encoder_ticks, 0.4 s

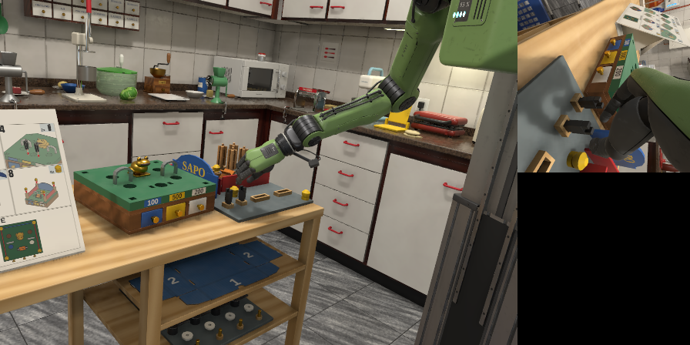R joints -28 40 99 -23 -8, 375 -426 882, 31 -56 -77, 87 49 -1, 15, tips 15 25 124, 15 66 125, 7 43 74, -10 40 66. Torso joints 866. Base. Camera 658 620 1225, -28 -92 -28, -96 26 12
1726,2505,3177,1790,1956,15,15,25,124,15,66,125,7,43,74,-10,40,66,866,0,0,2048

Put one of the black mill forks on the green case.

1757,2452,3096,1851,1901,14,15,26,124,15,67,125,7,43,74,-10,40,67,866,0,0,2048
